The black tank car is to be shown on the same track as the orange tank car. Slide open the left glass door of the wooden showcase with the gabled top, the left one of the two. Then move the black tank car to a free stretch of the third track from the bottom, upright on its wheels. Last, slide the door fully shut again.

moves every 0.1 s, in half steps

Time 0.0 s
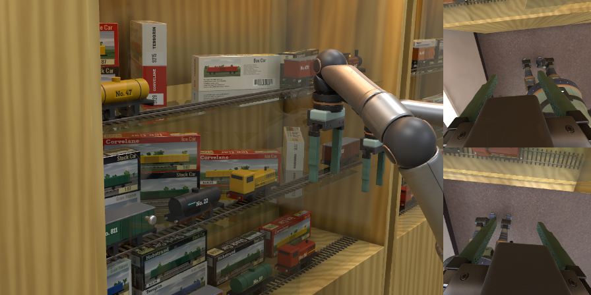C513 R608620674500600500564499576080e677571664 L552583568500600499564501577080e577549506

hold
R500506500 L500506500
R500518500e500518500 L500520500e500518500
R500536500e500536500 L500536500e500536500
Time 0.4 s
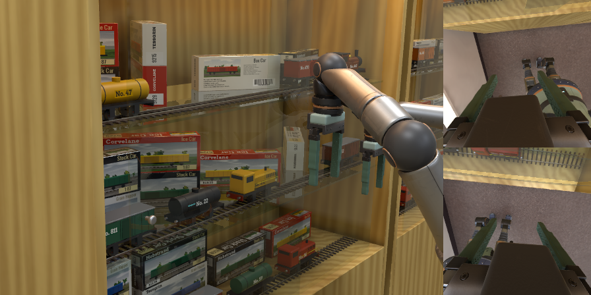C513 R608623674500600500564499576080e677572664 L553586568500600499564501577080e577550505

R500548500e500546500 L500546500e500546500
R500550500e500546502 L500550500e498546498
R500548500e500546502 L500548500e498544498
R500540500e500542500 L500540500e500542502
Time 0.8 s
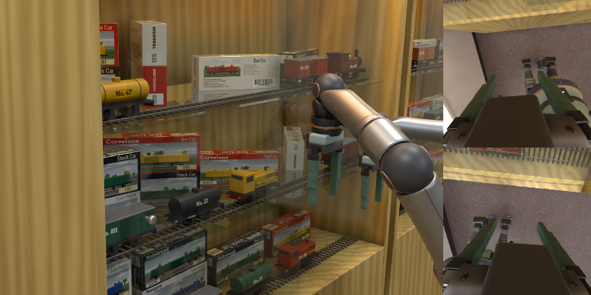C513 R608634674501600500564499576080e677582665 L552597568500600499564501577080e577560505

R500524500e500532496 L500524500e503534506
hold
hold
hold
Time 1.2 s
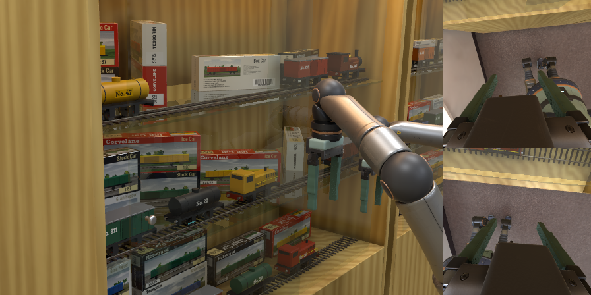C513 R608635674500600500564499577080e677586664 L553598568500600499564501577080e577564506

hold
hold
L492500497504498502500
L483502492508496503496e488512479
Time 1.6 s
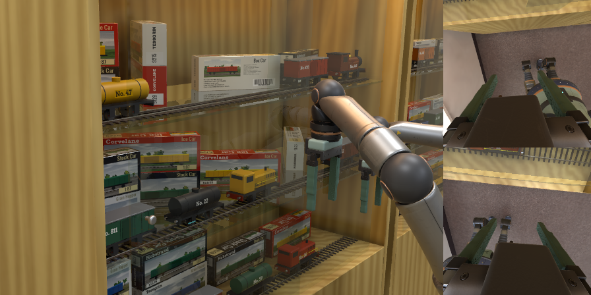C513 R608636674500600500564499576080e677586664 L551598568499600501563500578080e577564505

L470502483515494504500e476524463
L459502479521492506495e470534451
L446502472525488507500e467544439
L438500469529486509496e462554436
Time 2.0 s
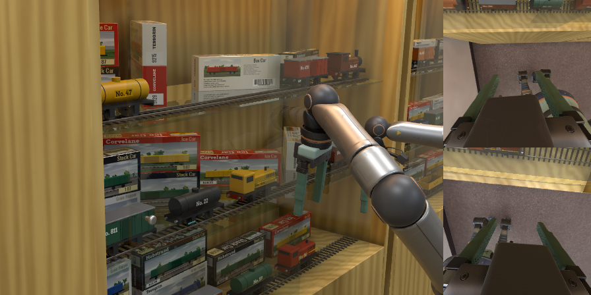C513 R608636674500600500564500576080e677586664 L542599562494598517558490581070e571571495

L436500467531486510500e462562436
L436500465531486510497e467568441
L436500467531486510500e474568449
L436498467531486510496e480564452
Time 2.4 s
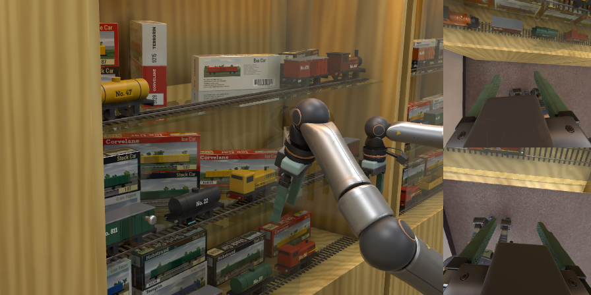C513 R608636674500600500564499576080e677586664 L528599555484591539551474582063e564586482

L436498465531486510500e483562458
L436498465531486508497
L436498465529486509500
L436496465529486511496e496556468
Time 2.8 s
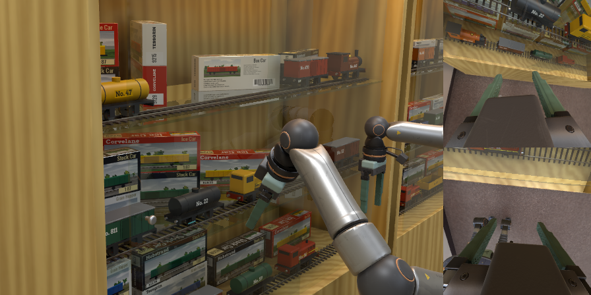C513 R608636674500600500564499577080e677586664 L514598548473578556544459580056e562598473

L436498465531486510500
L436498465531486510497
L435496463531486510500
L435494463531486510496
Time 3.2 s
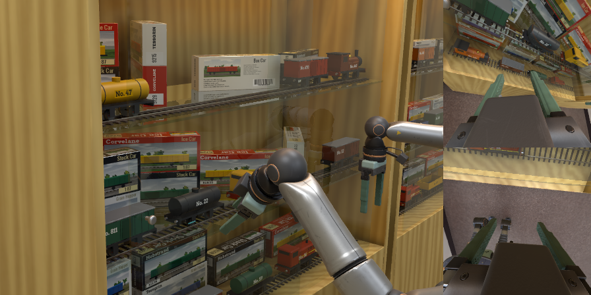C513 R608636674500600500564500576080e677586664 L500597540461561569540444572049e562610467

L435494463531486510500
L435496463531486510497
L435494461531486510500
L435494461531486510496
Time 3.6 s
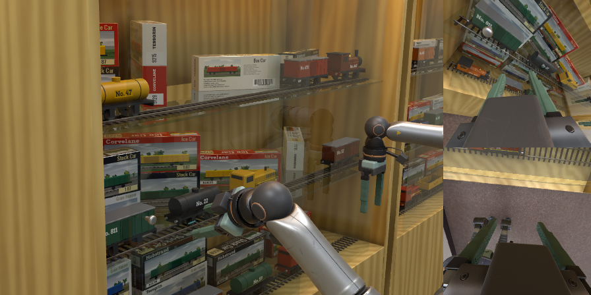C513 R608636674500600500564499576080e677586664 L486596532450540576538431561042e564618463

L435494461531486510500
L437494461529486509497
L442494464527486509500
L452494469525488507500
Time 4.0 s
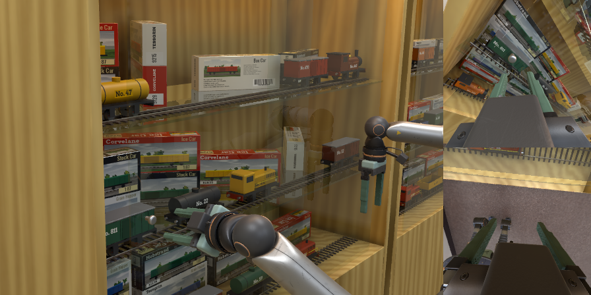C513 R608636674500600500564499576080e677586664 L473594524440520578538422549038e566622461

L465498476519492506500
L478500484510494503500
L489500493
hold
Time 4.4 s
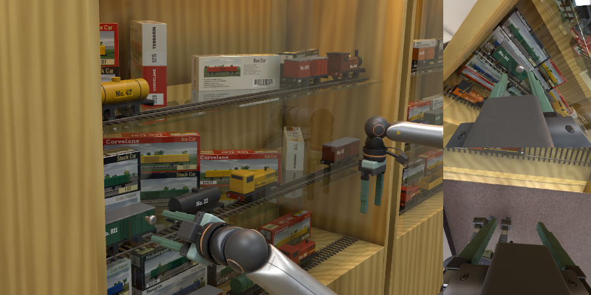C513 R608636674500600500564499576080e677586664 L468594521437513576537419545038e566623460

hold
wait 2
L498498504
L493498509500500500496
L485498514
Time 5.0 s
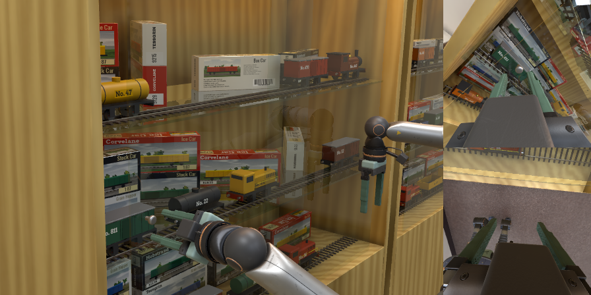C513 R608636674500600500564499576080e677586664 L468594522437514577537419545038e565622461

L482498518500500500492
L480496520
L480496518
L483496514
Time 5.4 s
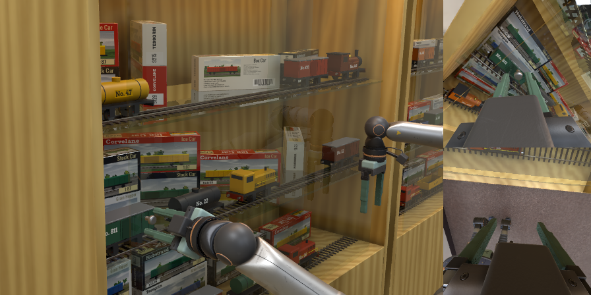C513 R608636674500600500564499576080e677586664 L464594526437514577537419545030e563619464

L491498509
L496500504
L498500500
hold
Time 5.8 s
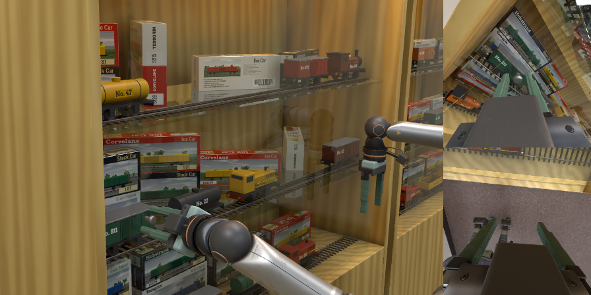C513 R608636674500600500564499576080e677586664 L462593527437514577537419545030e562618465

L500500500500500502470
hold
hold
hold
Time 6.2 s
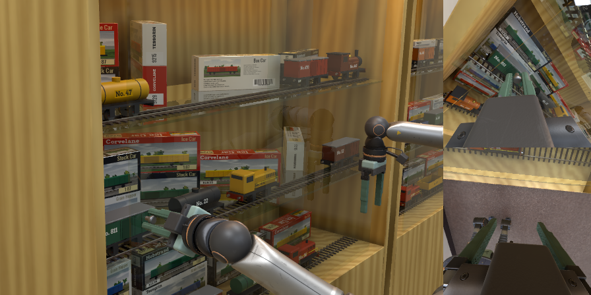C513 R608636674500600500564499576080e677586664 L462593528437513577538419545017e562618465

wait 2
L504502504
L512502513
L523502528
L537502542500502498500
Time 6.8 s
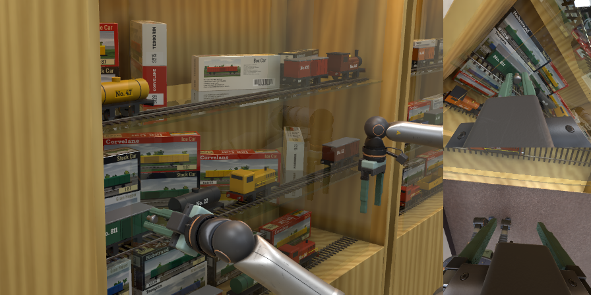C513 R608636674501600500564499576080e677586664 L463593528436512576538419545017e563619464

L549502559
L558502570
L568502581
L573502588
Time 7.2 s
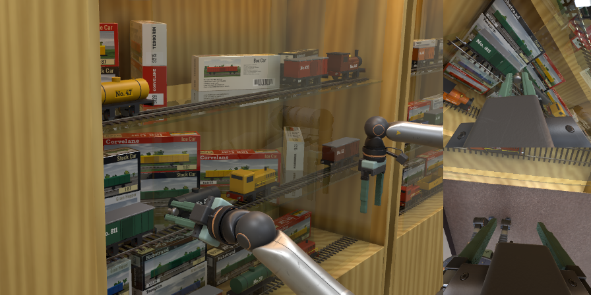C513 R608636673501600500564499576080e677586664 L474593541435512575537419545017e565622462

L575502592
L575502592
L575502592
Re498500500 L575502592e491474513
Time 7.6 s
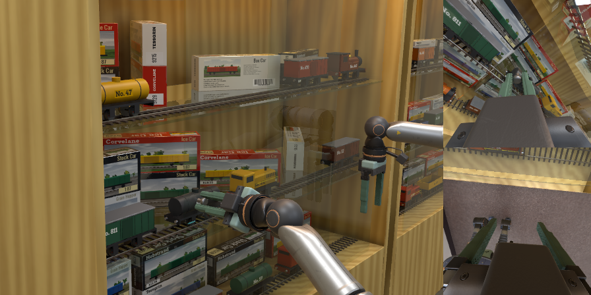C513 R608636673501600500564499576080e677586664 L488593558435513575537419545017e564621463

L575500592
L575500594498504500500
L577500596
L575500594
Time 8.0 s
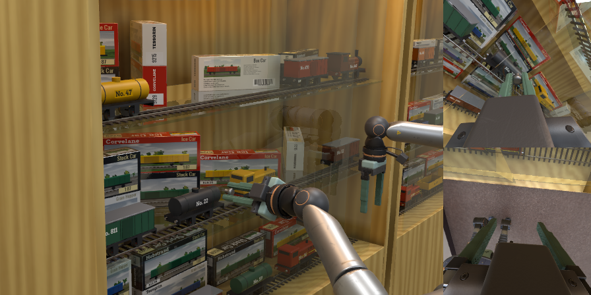C513 R608636673501600501564499576080e677586664 L503593576436513575537419546017e561613467

L573500590
L573500590
L568498585e482448554
L564498579e486448556
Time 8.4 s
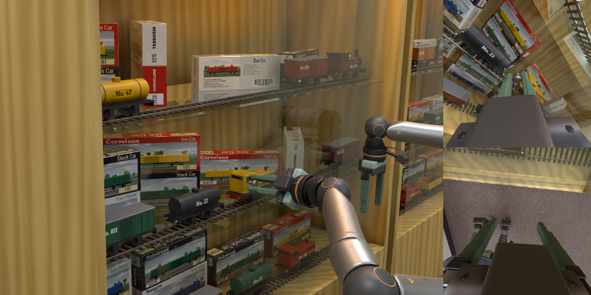C513 R608636673501600501564499576080e677586664 L517593592436514575536419546017e557603478

L552498566500504502500e490458550
L542498553
L529498539
L519498528
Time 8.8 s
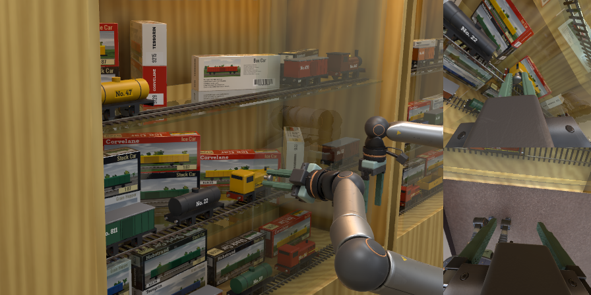C513 R608636674500600500564499576080e677586664 L526593602436514576536419546017e555596487

L512498517
hold
hold
L502500504500504502513
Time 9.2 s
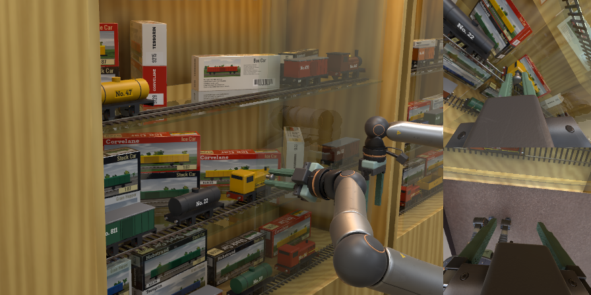C513 R608636674500600500564499576080e677586664 L527593603436514576536419546017e555595488

L500502500500504502518
hold
hold
hold
L502500500
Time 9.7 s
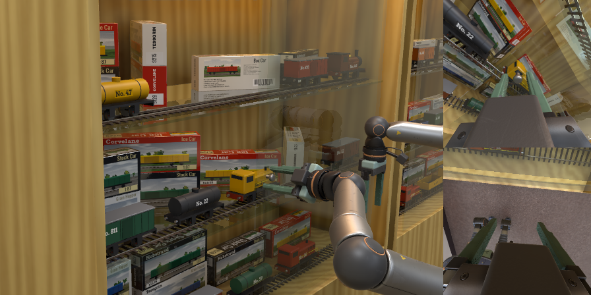C513 R608636674500600500564499576080e677586664 L527594603437513577538419545035e555596487

L506500495
L509500491
L510502483502498498500
L507506473501496494511
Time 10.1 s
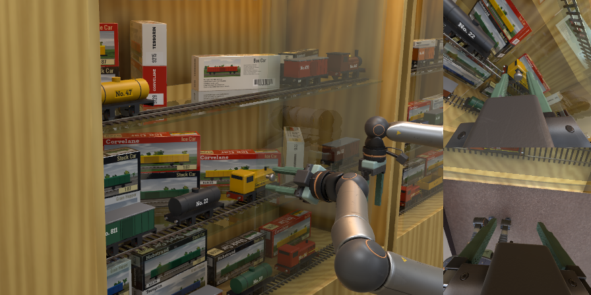C513 R608636674500600500564499576080e677586664 L528594601437513576537419545035e555597485

L494510464503490488500
L475516461506486483521
L455522459507482477500
L443526458507478475514e504510483
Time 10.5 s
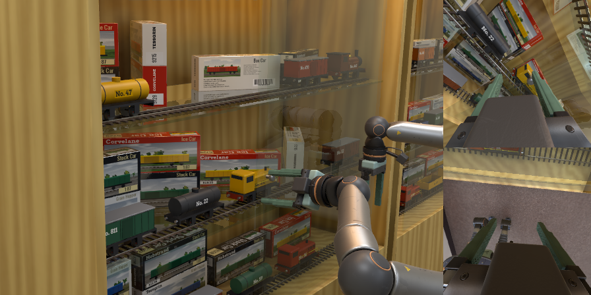C513 R608636674500600500564499576080e677586664 L523597593432519571523414545058e556601481

L437526463511480475500
L440522471518484480500
L439522479524488485500
L443516491529490493500
